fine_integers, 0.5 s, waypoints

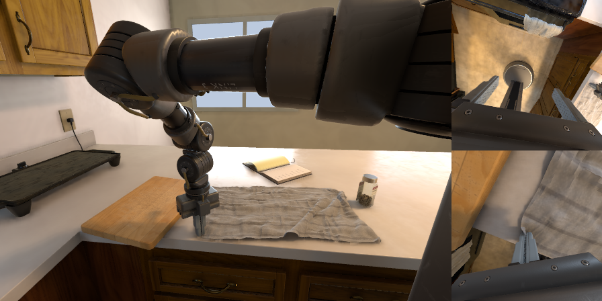R 375 -569 14, 0 0 -100, -81 -59 1, 2. L 455 -45 405, 0 0 -100, 0 -100 0, 110. Camera 249 -50 432, 9 -95 -31, -100 -8 -2
37548,-56850,1367,27949,-14223,-5,169,45488,-4477,40480,-31412,4,8,11000

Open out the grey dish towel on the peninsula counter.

39030,-57126,2803,27972,-14215,-16,0,45498,-4513,40471,-31411,0,7,11000
